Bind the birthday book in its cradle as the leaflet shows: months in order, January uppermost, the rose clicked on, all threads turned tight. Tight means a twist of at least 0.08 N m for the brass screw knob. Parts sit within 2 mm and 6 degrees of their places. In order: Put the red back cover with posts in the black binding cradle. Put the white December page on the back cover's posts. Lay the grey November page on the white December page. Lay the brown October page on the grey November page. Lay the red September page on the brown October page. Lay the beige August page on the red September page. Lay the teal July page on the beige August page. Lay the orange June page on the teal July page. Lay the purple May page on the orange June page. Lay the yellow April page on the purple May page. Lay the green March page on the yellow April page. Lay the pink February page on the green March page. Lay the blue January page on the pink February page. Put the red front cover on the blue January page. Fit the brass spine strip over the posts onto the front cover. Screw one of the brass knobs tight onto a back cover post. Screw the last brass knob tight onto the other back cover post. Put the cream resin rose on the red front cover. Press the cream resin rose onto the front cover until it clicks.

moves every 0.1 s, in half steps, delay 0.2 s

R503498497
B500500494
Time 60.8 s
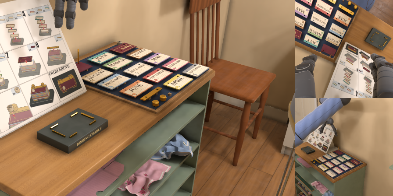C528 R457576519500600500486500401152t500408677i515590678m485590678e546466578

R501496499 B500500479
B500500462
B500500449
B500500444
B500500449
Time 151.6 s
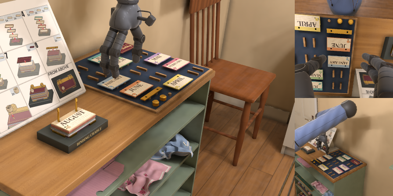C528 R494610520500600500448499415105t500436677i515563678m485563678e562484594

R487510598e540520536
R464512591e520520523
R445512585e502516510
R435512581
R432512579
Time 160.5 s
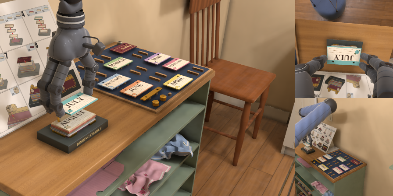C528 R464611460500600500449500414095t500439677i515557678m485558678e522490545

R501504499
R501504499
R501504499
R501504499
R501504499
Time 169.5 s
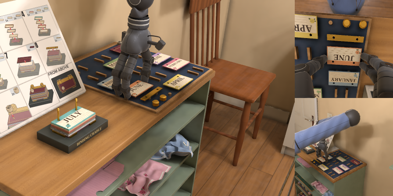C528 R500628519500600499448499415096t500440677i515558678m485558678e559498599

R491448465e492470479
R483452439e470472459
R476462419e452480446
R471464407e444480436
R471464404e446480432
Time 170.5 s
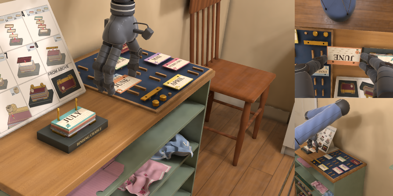C528 R489610487500600500448501415095t500440677i515558678m485558678e541485574

R443498414e449510422
R449502425e457512431
R457504437e464514441
R468504452e474514457
R477504466e481512470
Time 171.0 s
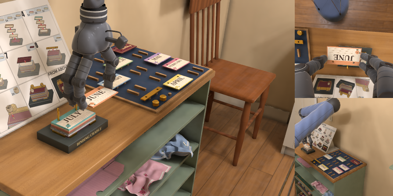C528 R475609465501600500448501415095t500440677i515558678m485558678e527486552

R488502478
R494500489
hold
hold
hold
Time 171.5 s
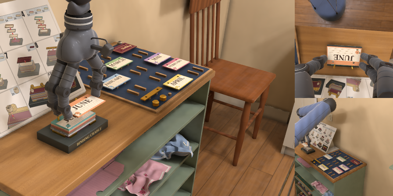C528 R469610457500600500448500415095t500440677i515558678m485558678e522488544

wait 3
R497498500
R490498505
R483498507
R481500509
R481502509
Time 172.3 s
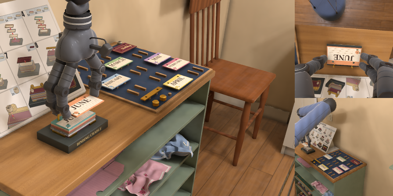C528 R468610457500600500448500415095t500440677i515558678m485558678e522488544

R485504508
R490504505
R493504502
R497504500
R500504497
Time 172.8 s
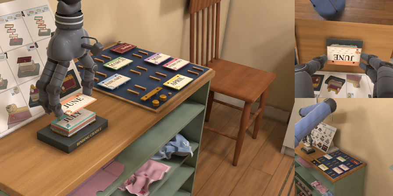C528 R463611460500600500448500415095t500440677i515558678m485558678e522489545

R503504497
R503504497
R501504499
R499504499
R500504497
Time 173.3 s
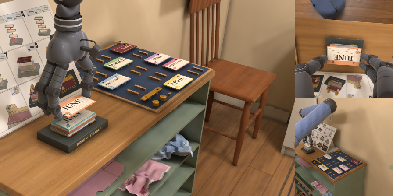C528 R463613460500600500448500415095t500440677i515558678m485558678e521490545

R501502496
R504500496
hold
R504500498
R501500501
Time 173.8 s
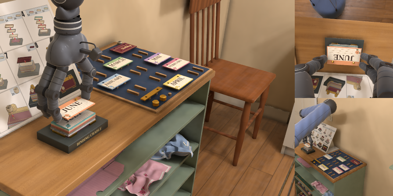C528 R463614460500600500448500415095t500440677i515558678m485558678e521491545

R500500500
R499500499
R500502497
R501500496
R501500496
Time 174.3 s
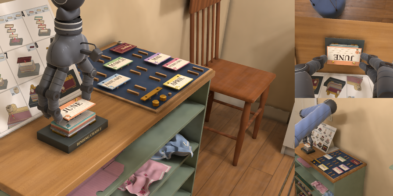C528 R463615460500600500448500415095t500440677i515558678m485558678e521491545

R503500497
hold
hold
R501498499
hold
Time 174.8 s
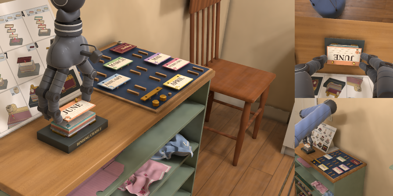C528 R463615460500600500448500415095t500440677i515558678m485558678e520492545

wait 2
R500508497e496506496
R500520497e494510497
R501524499
R501522499t500506500i500495500m500495500
R503512497t500502500i500498500m500498500
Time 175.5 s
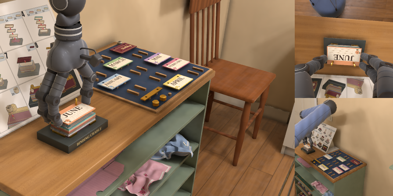C528 R463618460500600500448500415095t500440677i515558678m485558678e520493544

R503504497t500499500i500501500m500501500
Rt500498500i500502500m500502500
Rt500497500i500504500m500504500
Rt500497500
Ri500503500m500503500
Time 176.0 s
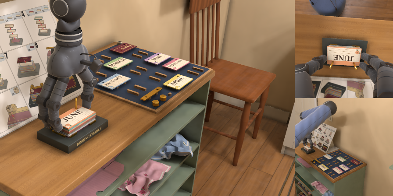C528 R463621460500600500448500415099t500438677i515559678m485559678e519495544

Rt500499500m500502500
hold
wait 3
R500486497
R501468499
R504444504
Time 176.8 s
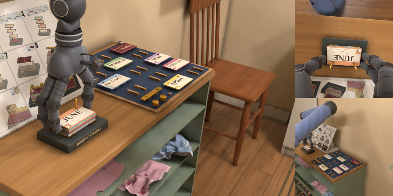C528 R463621460500600500448500415105t500435677i515562678m485563678e519495544

R511430518
R527448548e535466545
R542476576e543480571
R550494591e548494587
R550502594e550500585
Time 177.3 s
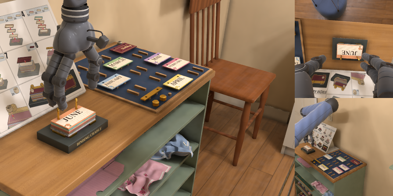C528 R467608468500600500448500415105t500435677i515563678m485563678e525487550

R549502592e551500581
R551502592e554502581
R551502592e559504580
R551502592e562506578
R550502594e565506575
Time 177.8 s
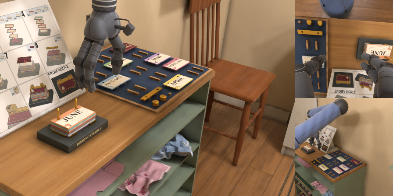C528 R480609493500600500448499415105t500435677i515563678m485563678e540485573

R550500594e569504573
R550502591
R551502592
R551502592e577512567
R550502591e580510561
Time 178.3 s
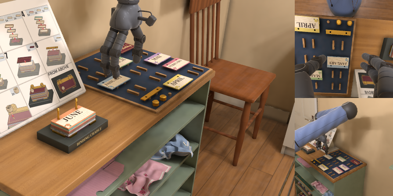C528 R494610518500600499448499415105t500435677i515563678m485563678e559486594

R550500591e582514558
R551502592e585518558
R550502594e586520554
R549504595e586522551
R542508594e582528547
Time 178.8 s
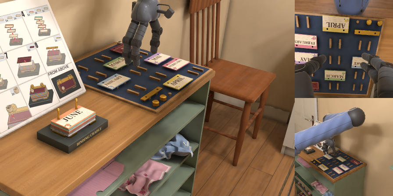C528 R508611544500600499448499415105t500435677i515563678m485563678e582490610

R536512597503502500500e579530541
R526518596e568532535
R519522592e555532528
R511524577
R506520556
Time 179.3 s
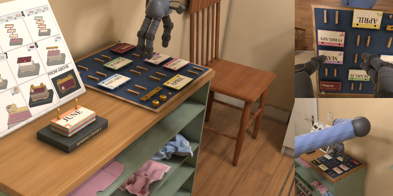C528 R517615570500600499447499415105t500435677i515563678m485563678e604496622

R500512533
R501504514
R499498504
R500496500
hold
